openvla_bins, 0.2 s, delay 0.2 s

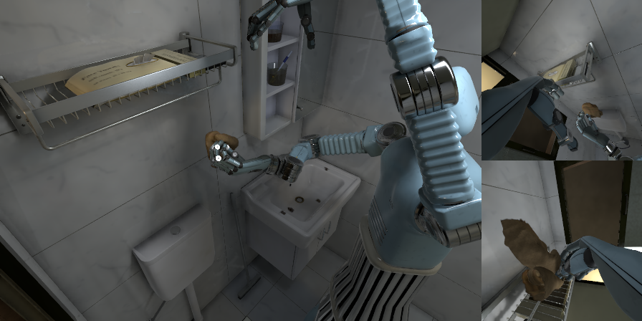R -66 -45 833, -54 -84 5, -77 48 -43, 0, tips 17 81 126, 25 98 127, 7 96 129, -11 90 122, -28 93 106. L 100 -281 640, 3 79 61, 99 6 -12, 108, tips 16 -23 126, 25 -155 127, 7 -155 127, -11 -156 122, -28 -156 103. Camera 1933, -3 -80 -60

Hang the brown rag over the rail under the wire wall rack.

130 124 116 153 118 141 0 128 128 128 128 128 128 128 128 128 128 128 128 128 128 128 128 128 128 128 128 128 255 128 128 128 128 128 128 128 128 128 128 128 128 128 128 128
